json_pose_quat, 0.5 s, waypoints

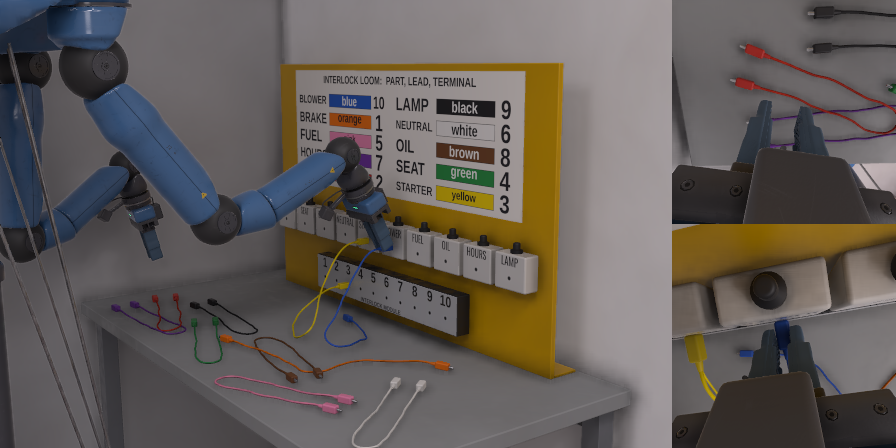R 702 -190 199, 46 1 -89, 0 -100 -1, 13. L 372 290 136, 25 -4 -97, -17 -98 0, 24. Base. Camera -448 -1723 596, 55 82 -18, 83 -56 -2
{"right": {"position": [0.702, -0.190, 0.199], "rotation": [0.004, -0.971, 0.000, -0.238], "gripper": 0.013}, "left": {"position": [0.372, 0.290, 0.136], "rotation": [0.011, 0.988, -0.086, 0.129], "gripper": 0.024}, "base": [0.000, 0.000, 0.000]}

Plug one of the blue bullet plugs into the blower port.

{"right": {"position": [0.711, -0.192, 0.197], "rotation": [0.003, -0.970, 0.001, -0.245], "gripper": 0.000}, "left": {"position": [0.375, 0.290, 0.135], "rotation": [0.011, 0.988, -0.086, 0.127]}}
